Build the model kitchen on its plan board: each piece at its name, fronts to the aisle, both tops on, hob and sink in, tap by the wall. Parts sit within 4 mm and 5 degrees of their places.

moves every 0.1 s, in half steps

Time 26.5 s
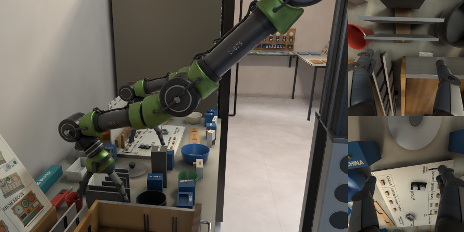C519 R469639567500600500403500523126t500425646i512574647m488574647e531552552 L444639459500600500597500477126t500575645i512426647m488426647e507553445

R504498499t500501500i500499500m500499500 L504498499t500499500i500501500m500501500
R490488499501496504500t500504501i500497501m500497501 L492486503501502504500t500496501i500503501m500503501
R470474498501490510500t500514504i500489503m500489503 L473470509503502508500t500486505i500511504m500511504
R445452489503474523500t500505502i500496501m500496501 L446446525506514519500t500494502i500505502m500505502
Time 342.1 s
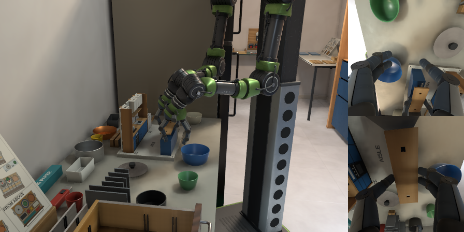C519 R493630588502600500599498484045t500469645i512531646m488531647e553571660 L501625538500600500401500516058t500538645i512463647m488463647e596574574

hold
R501512504
hold
hold
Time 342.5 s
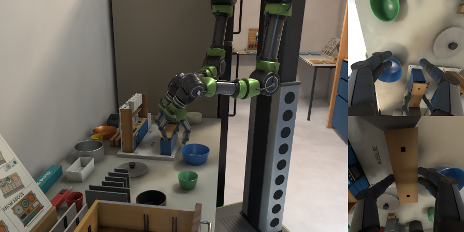C519 R493634589502600500599498484045t500469645i512531646m488531647e554571660 L501625538500600500401500516058t500538645i512463647m488463647e596574574

hold
R502498502
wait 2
R501500504
R501502506500498498500
R501502506
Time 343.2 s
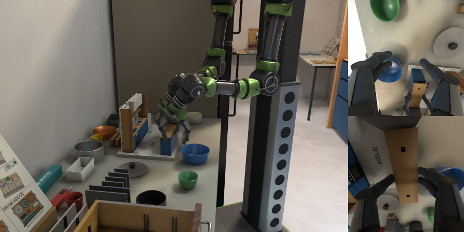C519 R493634589502600500599498484045t500469645i512531646m488531647e554571660 L501625538500600500401500516058t500538645i512463647m488463647e596574574

R501504506
R501506504
R502508502
R502510502
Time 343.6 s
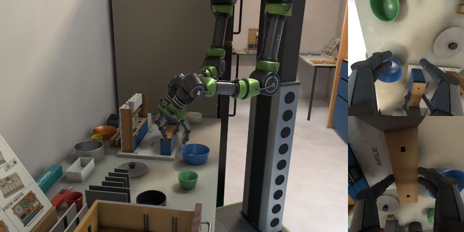C519 R493635590503600500599497485045t500469645i512531646m488531647e554571661 L501625538500600500401500516058t500538645i512463647m488463647e596574574

R502510500
hold
R502504502
hold
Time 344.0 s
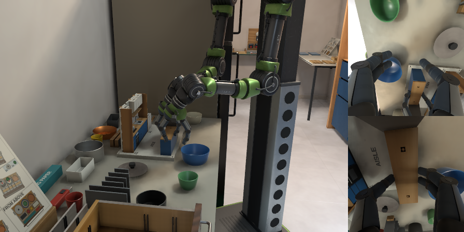C519 R493637589503600500599497485045t500469645i512531646m488531646e554571660 L501625538500600500401500516058t500538645i512463647m488463647e596574574

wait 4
Rt500507499i500494499m500493499
Rt500502500i500498500m500498500
Rt500499500i500501500m500501500
Rt500498500i500502500m500502500
Rt500497500i500503500m500503500
Ri500503500m500503500
Ri500502500
Rt500498500
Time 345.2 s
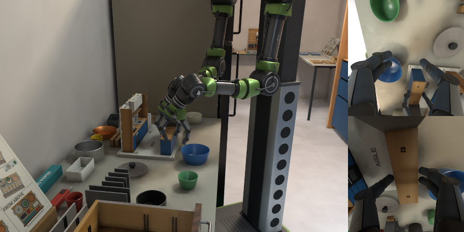C519 R493637590503600500599497485053t500465645i512535646m488535647e554571660 L501625538500600500401500516058t500538645i512463647m488463647e596574574

R502494500t500496500i500503500m500503500
R502474502m500503500
R502448502i500503500
R502418502
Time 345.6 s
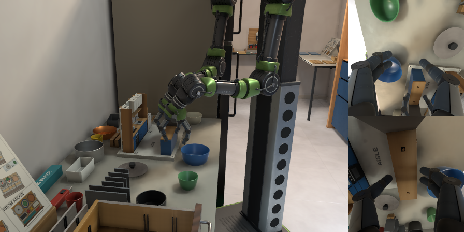C519 R493632590503600500599497485059t500462645i512537646m488537647e554571661 L501625538500600500401500516058t500538645i512463647m488463647e596574574

R501394504
R500372512
R500362532
R495378570
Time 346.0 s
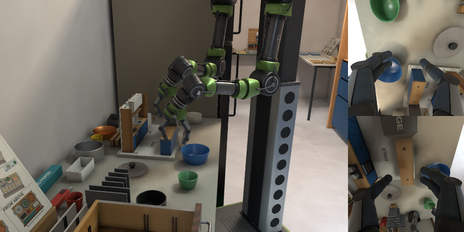C519 R493613592503600500599497485059t500461645i512538646m488538647e554571661 L501625538500600500401500516058t500538645i512463647m488463647e596574574

R492406610
R488444642t500504500i500497500m500497500
R483474659500500502500t500502500i500498500m500498500
R477492664t500504500i500497500m500497500
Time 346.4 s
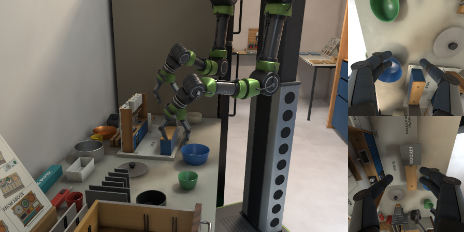C519 R490604613502600499599498485056t500464645i512536646m488536647e559573672 L501625538500600500401500516058t500538645i512463647m488463647e596574574

R466500665t500499500i500499500m500499500
R455502662
R443502656502500502500m500501500
R426502648
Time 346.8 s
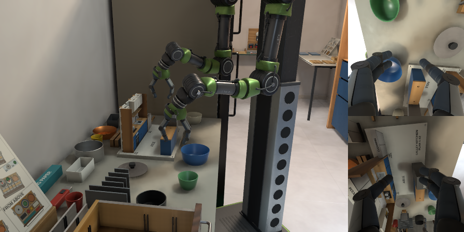C519 R483604638502600499599498485056t500463645i512536646m488536647e567574682 L501625539500600500401500516058t500538645i512463647m488463647e596574574

R412502638
R395502626
R380502614
R368502600502500502500
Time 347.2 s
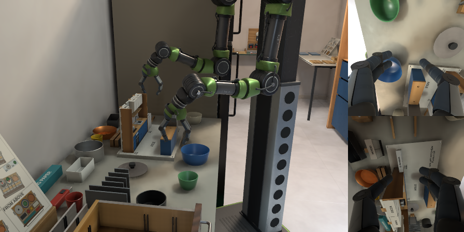C519 R466605658502600499599498485056t500463645i512536646m488536647e563574680 L501625539500600500401500516058t500538645i512463647m488463647e596574574

R359506589501500504500
R363522577
R374542568
R398572555
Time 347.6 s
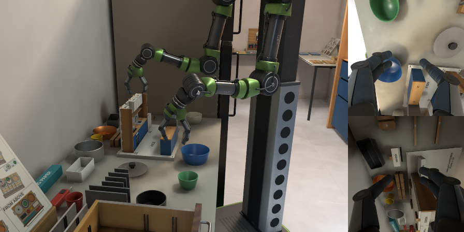C519 R445609670501600500599499485056t500463645i512536646m488536647e547572678 L501625539500600500401500516058t500538645i512463647m488463647e596574574

R424596541
R454612524
R476616513
R492600503
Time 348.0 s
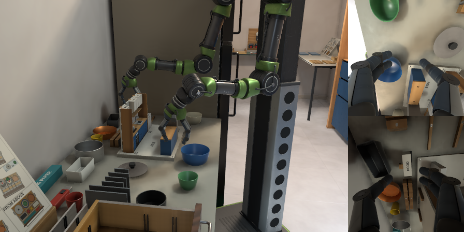C519 R436626675501600500599499485056t500463645i512536646m488536647e540570679 L501625539500600500401500516058t500538645i512463647m488463647e597574574

R498578500
R500550498
R502530498
hold
